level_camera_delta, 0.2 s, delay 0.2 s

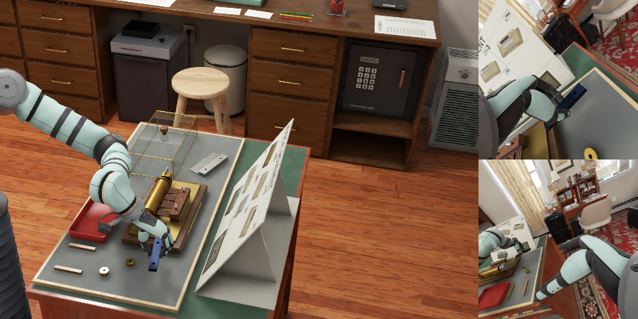R -530 881 824, 49 41 76, 81 11 -58, 81, tips 13 -10 103, 18 89 104, 3 90 105. L -161 1014 1027, 0 100 0, -100 0 7, 14, tips 13 -26 104, 17 -53 105, 3 -52 106. Base. Camera 1894, 2 58 81, 100 -4 0

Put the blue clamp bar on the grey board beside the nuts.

R500500500500500500500 L497544490500498500486t501487496i500507497m500505498 B500500500
